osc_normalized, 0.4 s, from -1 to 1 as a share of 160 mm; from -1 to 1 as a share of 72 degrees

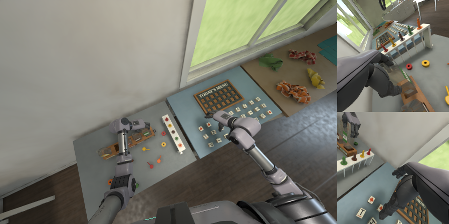R 351 -330 1092, 0 0 -100, 91 42 0, 96, tips 15 -12 123, 26 105 124, 5 106 125, -16 106 122, -40 102 103. L 437 130 941, -7 -11 -99, -24 97 -9, 48, tips 15 -15 124, 23 -78 125, 5 -78 125, -12 -42 56, -28 -40 51. Base. Camera 215 -11 1789, 36 -7 -93, -20 -98 0

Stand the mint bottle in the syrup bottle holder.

[0.000, 0.000, 0.000, 0.000, 0.000, 0.000, -1.00, 0.000, 0.000, 0.000, 0.000, 0.000, 0.000, 0.000, 0.000, 0.000, 0.000, 0.000, 0.000, 0.000, 0.000, 0.000, 0.026, 0.002, -0.043, 0.003, -0.005, 0.011, 0.30, 0.000, 0.000, 0.000, 0.000, 0.000, 0.000, 0.000, 0.000, 0.000, 0.000, 0.000, 0.000, 0.000, 0.000, 0.000, 0.000, 0.000, 0.000]
